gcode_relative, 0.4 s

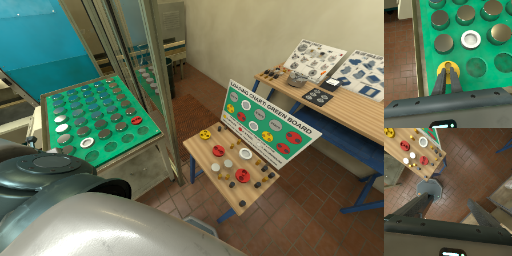R 333 -358 485, 0 0 -100, 0 -100 0, 128. L 122 806 84, 21 37 -91, 87 -49 0, 13. Base. Head 25 50. Camera 121 34 763, 58 27 -77, 42 -91 0

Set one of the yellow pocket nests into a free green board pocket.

T2 G91 G1 X0.1 Y0.5 Z-2.9 A0.0 B0.0 C0.0 S0.0
